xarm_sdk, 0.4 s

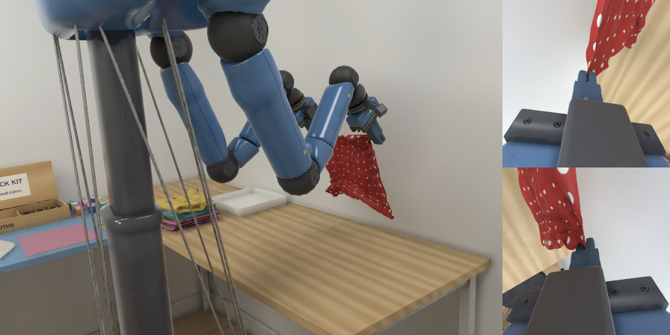R 600 -2 1150, 60 10 -79, 78 13 61, 3. L 558 251 1149, 60 10 -79, -78 -13 -61, 2. Base. Camera -304 -1041 1368, 42 88 -20, 89 -44 -7
right.set_servo_cartesian([600.3, -1.7, 1149.9, 142.3, -0.1, 99.7])
right.set_gripper_position(24)
left.set_servo_cartesian([558.1, 250.6, 1149.3, -142.1, 0.1, -80.4])
left.set_gripper_position(17)
base.move(0.0, 0.0, 0.0)

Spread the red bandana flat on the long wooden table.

right.set_servo_cartesian([601.2, -9.1, 1149.2, 142.3, -0.1, 99.7])
right.set_gripper_position(49)
left.set_servo_cartesian([557.2, 257.5, 1149.4, -142.2, 0.1, -80.4])
left.set_gripper_position(18)
base.move(0.0, 0.1, 0.0)
